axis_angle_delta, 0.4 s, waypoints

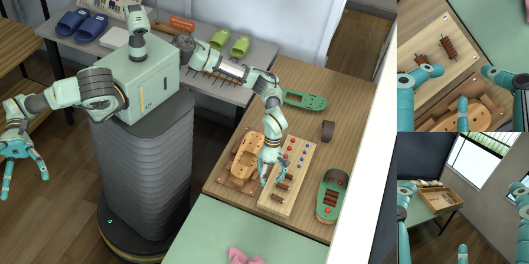R 206 -622 1341, 77 -63 -7, -64 -77 -1, 142, tips 0 -82 147, 71 41 147, -71 41 147. L 575 113 925, 23 -26 -94, 11 -95 30, 63, tips 0 39 147, 34 -20 146, -35 -20 147. Base. Camera 964 -829 2268, -41 52 -75, 76 65 4

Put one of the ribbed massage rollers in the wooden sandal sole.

right position: 0.0 0.0 0.0; rotation: -0.68 -0.73 0.10 0.1
left position: 5.8 -1.6 -1.4; rotation: -0.63 0.61 -0.48 10.3; gripper: 6.3; thumb: 0.0 0.0 0.0; index: 0.0 0.0 0.0; middle: 0.0 0.0 0.0
base: 0.0 0.0 0.0
